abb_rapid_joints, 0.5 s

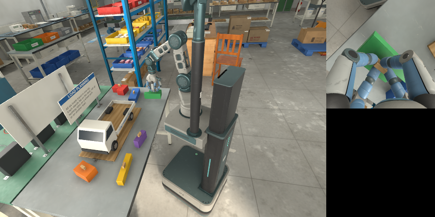R joints 47 -53 5 127 0 47 -25, 467 -93 116, 1 0 -100, 86 51 0, 23, tips 0 -21 156, 12 0 152, 0 21 156, -13 0 153. Torso joints 574. Base. Camera -389 789 848, 53 -59 -61, -79 -61 -8
MoveAbsJ [47.4,-53.3,4.9,127.4,0.3,47.3,-25.0], vmax, fine, tool0;
g_MoveTo 23.3;
Set_thumb [0.0,-20.8,155.9];
Set_index [11.9,0.0,151.9];
Set_middle [0.0,21.5,156.3];
Set_ring [-13.2,0.0,152.8];
Set_torso [574.1];
Set_base [0.0,0.0,0.0];

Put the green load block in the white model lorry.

MoveAbsJ [31.5,-55.2,-4.0,122.4,-0.3,61.5,19.7], vmax, fine, tool0;
g_MoveTo 8.7;
Set_thumb [0.0,-0.8,144.7];
Set_index [-7.4,0.0,138.4];
Set_middle [0.0,-10.4,136.3];
Set_ring [8.0,0.0,138.5];
Set_base [0.1,0.0,0.0];
